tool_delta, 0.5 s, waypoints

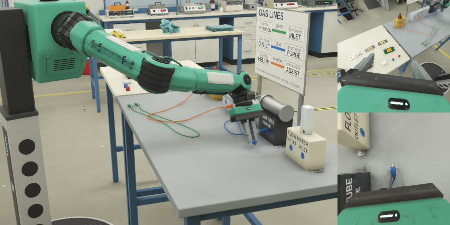R 280 566 1441, 18 89 -42, -93 1 -37, 13. L -426 238 2405, 78 59 -20, -38 20 -90, 110. Base. Camera 602, -1 30 95, 100 3 0

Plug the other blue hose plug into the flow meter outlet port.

R552520503530499442488 L500500500500500500500 B500500500
